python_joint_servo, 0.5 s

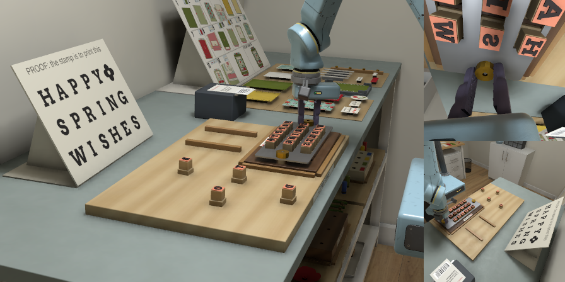R joints 11 31 -16 124 10 32 17, 439 -165 881, -1 0 -100, 92 40 0, 23. Torso joints 506. Camera 135 1246 1287, 34 -89 -31, -93 -36 2
arm.servo_j([0.196, 0.546, -0.273, 2.159, 0.171, 0.556, 0.304])
arm.gripper.move(0.023)
torso.move(0.506)

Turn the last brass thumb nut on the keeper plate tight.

arm.servo_j([-0.024, 0.620, -0.609, 2.144, 0.485, 0.675, 1.092])
arm.gripper.move(0.019)
